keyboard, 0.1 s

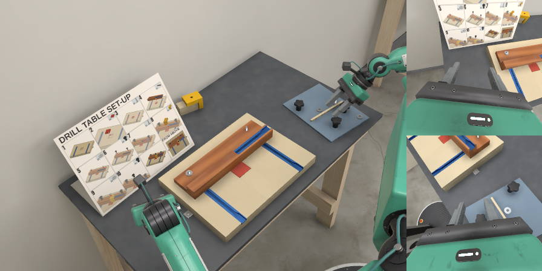R 381 1077 1140, -66 74 -16, -24 0 97, 46. L -219 994 707, -30 67 68, 92 2 38, 70. Base. Camera 2013, -5 72 69, 100 7 0

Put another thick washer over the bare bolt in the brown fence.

R> d25 f1 w10 e1
